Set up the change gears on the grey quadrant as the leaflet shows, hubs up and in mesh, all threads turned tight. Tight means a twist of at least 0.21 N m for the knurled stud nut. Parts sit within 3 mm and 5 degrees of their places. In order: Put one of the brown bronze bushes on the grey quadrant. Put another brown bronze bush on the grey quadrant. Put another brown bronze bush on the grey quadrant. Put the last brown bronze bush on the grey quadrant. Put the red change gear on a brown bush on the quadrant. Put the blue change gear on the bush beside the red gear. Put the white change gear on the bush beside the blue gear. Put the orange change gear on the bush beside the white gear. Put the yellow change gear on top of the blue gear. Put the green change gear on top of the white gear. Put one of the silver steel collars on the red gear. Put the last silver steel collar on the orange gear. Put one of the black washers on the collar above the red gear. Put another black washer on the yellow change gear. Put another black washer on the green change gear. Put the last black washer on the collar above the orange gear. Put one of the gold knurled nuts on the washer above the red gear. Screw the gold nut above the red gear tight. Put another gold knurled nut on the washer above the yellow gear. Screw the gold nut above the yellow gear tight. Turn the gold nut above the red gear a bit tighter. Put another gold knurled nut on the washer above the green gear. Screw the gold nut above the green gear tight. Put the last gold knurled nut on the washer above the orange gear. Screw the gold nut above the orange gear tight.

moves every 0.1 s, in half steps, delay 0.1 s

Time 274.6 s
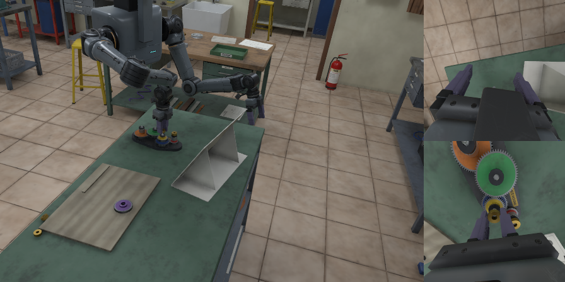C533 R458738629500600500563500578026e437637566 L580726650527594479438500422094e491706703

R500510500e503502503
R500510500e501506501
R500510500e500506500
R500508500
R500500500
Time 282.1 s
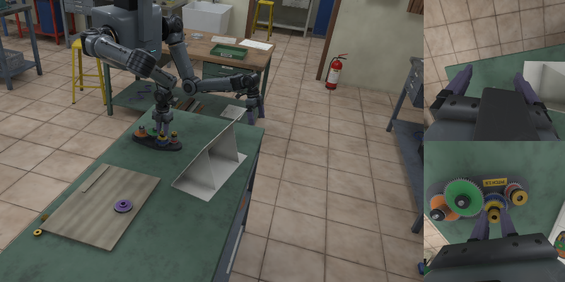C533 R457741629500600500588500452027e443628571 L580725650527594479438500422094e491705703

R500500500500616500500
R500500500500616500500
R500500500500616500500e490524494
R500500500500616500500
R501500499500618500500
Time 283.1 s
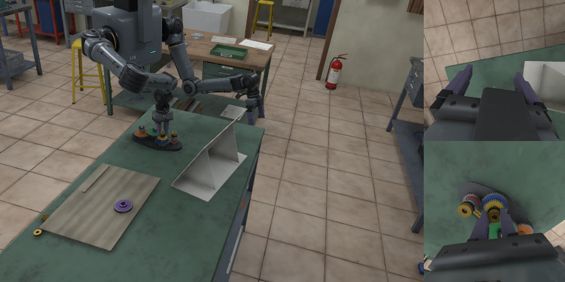C533 R457742629500600500408500460027e436642566 L580726650527594479438500422094e491706702

R501500499500616500500e504494504
R501500499500618500500e503492500
R500500500500618500500
R500500500500608500510e503496503
R500500500500566500509
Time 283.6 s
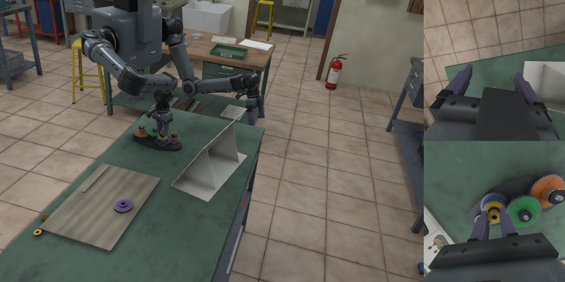C533 R458742629500600500424500565027e435644565 L580726650527594479438500422094e491706702

R500500500500522500500e506486503
R500500500500504500500
hold
R500500500
R500500500500490500500
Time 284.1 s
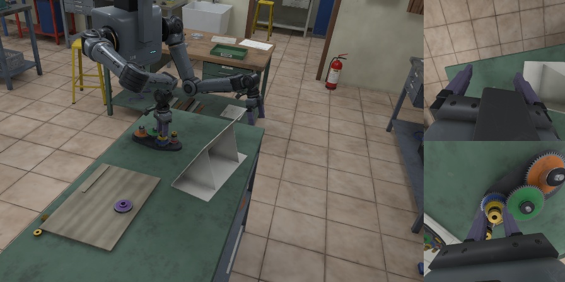C533 R458742629500600500438500578036e436641566 L580726650527594479438500422094e491706703

R500500500500450500500
R500500500500406500500
R500500500500388500500
R499500499500384500500e512476511
R500500500500384500500
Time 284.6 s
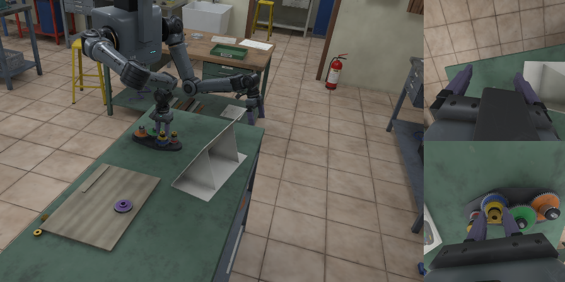C533 R457742629500600500402500519036e437639567 L580726650527594479438500422094e491706703

R500498500500384500500e513470509
R500498500500382500500
R500500500500382500500
R500500500500384500500e516476515
R500500500500384500500
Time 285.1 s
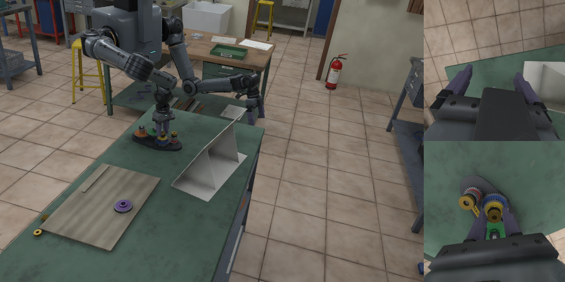C533 R457742629500600500441500420036e441632569 L580726650527594479438500422094e491706703

R500500500500384500500
R500500500500384500500e514472518
R500500500500384500500
R500498500500384500500
R500498500500384500500e501492501
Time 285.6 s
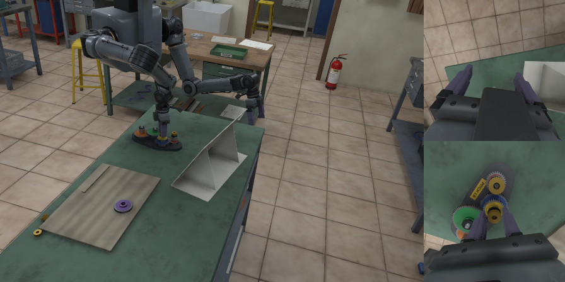C533 R458742629500600500546500411036e445624574 L580726650527594479438500422094e491706702

R500500500500384500500
R500502500500384500500e500502500
R500500500500384500500e499502499
R500500500500384500500e499502499
R500500500500384500500e499502499
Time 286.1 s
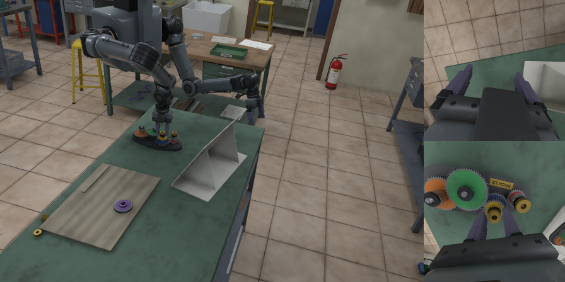C533 R458741629501600500600499503036e445623575 L580726650527594479438500422094e491706703

R500500500500384500500
R500500500499392501464
R500500500499432501500
R500500500500476500500
hold
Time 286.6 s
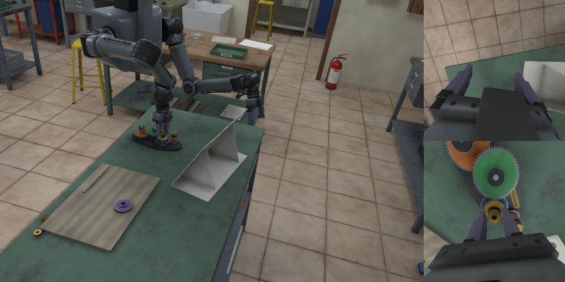C533 R458742629500600500563500578036e447620577 L580726650527594479438500422094e491706702

hold
hold
hold
hold
R500500500500550500500
R500500500500600500500
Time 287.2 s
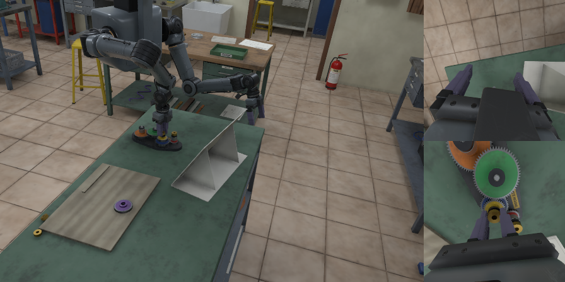C533 R457742629500600500567500574026e447620577 L580726650527594479438500422094e491706702

R500500500500616500500
R500500500500616500500
R500500500500616500500
R500500500500616500500e486522485 Le500498500
R500500500501616499500
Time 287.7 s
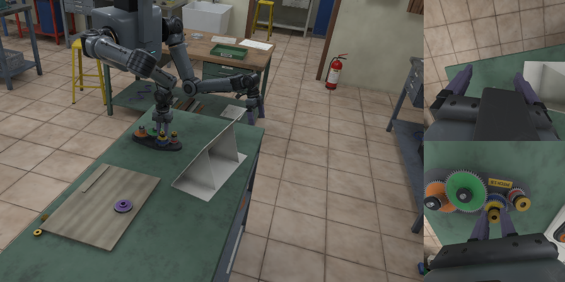C533 R457742629500600500596500474026e443628572 L580726650527594479438500422094e491706702

R500500500500616500500
R500500500500618500500
R500500500500618500500e488524489
R500500500500616500500
R500500500500616500500
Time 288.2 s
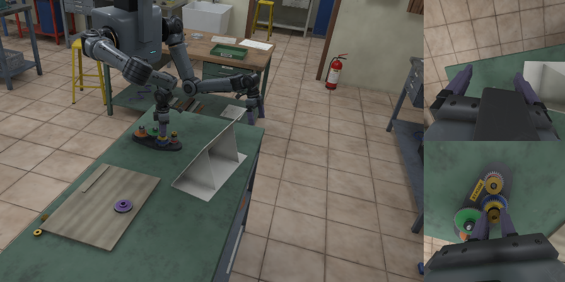C533 R458742629500600500518500402026e439635568 L580726650527594479438500422094e491706702

R500500500500616500500e490522494
R500500500500616500500
R500500500500616500500
R500500500500616500500e490522496
R500500500500618500500
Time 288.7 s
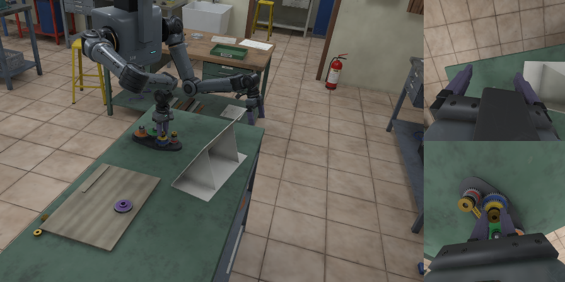C533 R458742629500600500420500441026e436642566 L580726650527594479438500422094e491706702

R500500500500618500500e501498501
R500500500500616500500e504490501
R500500500500616500500
R500500500500618500500e500500500
R500500500500608500510e506488503
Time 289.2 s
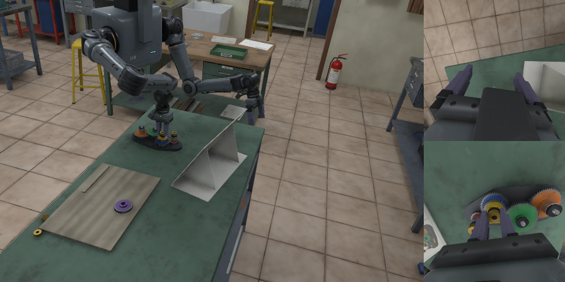C533 R458742629500600500412500547026e435644565 L580726650527594479438500422094e491706702

R500500500500566500500
R500500500500524500500
hold
hold
hold
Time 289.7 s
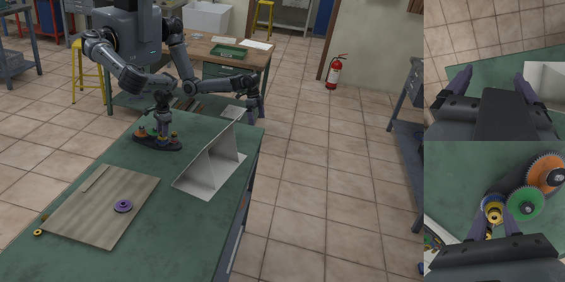C533 R457742629500600500438500579036e435643565 L580726650527594479438500422094e491706702

R500500500500490500500
R500500500500450500500
R500500500500406500500
R500500500500388500500e512474505
R500500500500384500500
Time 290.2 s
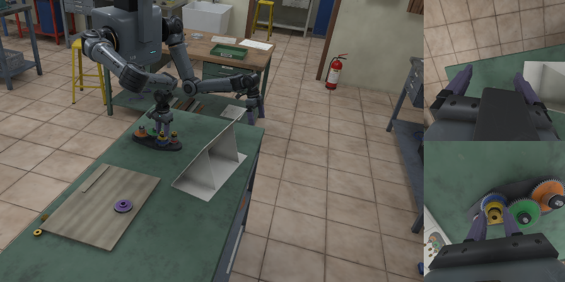C533 R457742629500600500408500540036e436642566 L580726650527594479438500422094e491706702

R500498500500382500500
R500498500500382500500e512474508
R500500500500384500500
R500500500500384500500e515472510
R500500500500384500500
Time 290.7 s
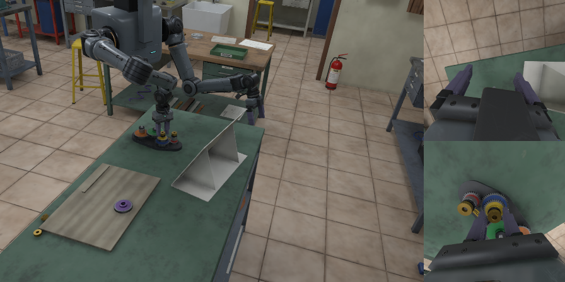C533 R458742629500600500424500435036e440634568 L580726650527594479438500422094e491706702

R500500500500384500500
R500500500500384500500e514474515
R500500500500384500500
R501498499500384500500e514472518
R500500500500384500500
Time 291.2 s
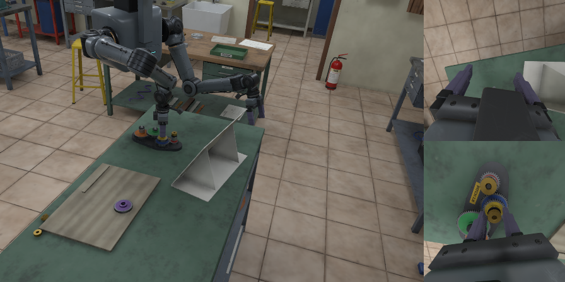C533 R457742629500600500525500403036e443627572 L580726650527594479438500422094e491706702

R500500500500382500500
R500500500501384501500e500494500
R500500500501384501500
R500500500500384500500e495506493
R500500500500384500500
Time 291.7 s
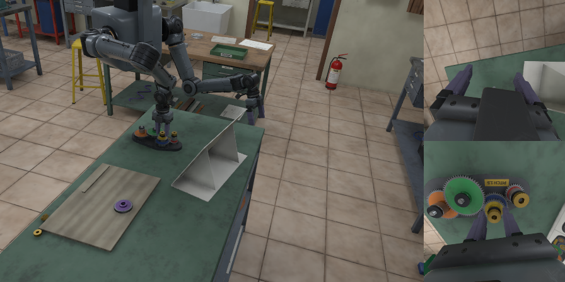C533 R458742629500600500598500481036e446623575 L580726650527594479438500422094e491706702

R499500499500384500500e497506497
R501500499500384500500
R500500500500392500464
R500500500500432500500
R500500500
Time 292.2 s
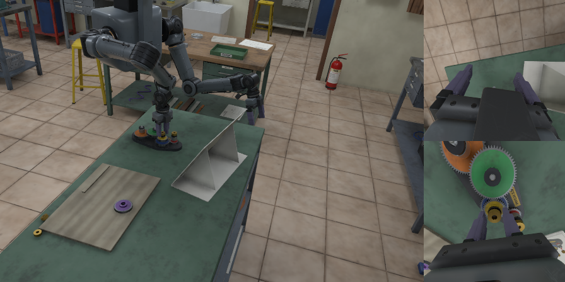C533 R458742629500600500566500575036e446622575 L580726650527594479438500422094e491706702

hold
R500500500500500500500
hold
hold
hold
R500500500500550500500
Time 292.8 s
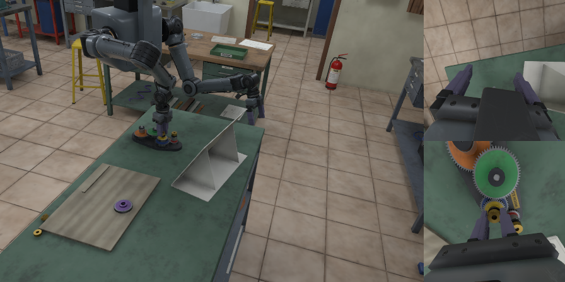C533 R458742629500600500563500578026e446621576 L580726650527594479438500422094e491706702

R500500500500600500500
R500500500500614500500
R500500500500616500500
R500500500500616500500
R500500500500616500500
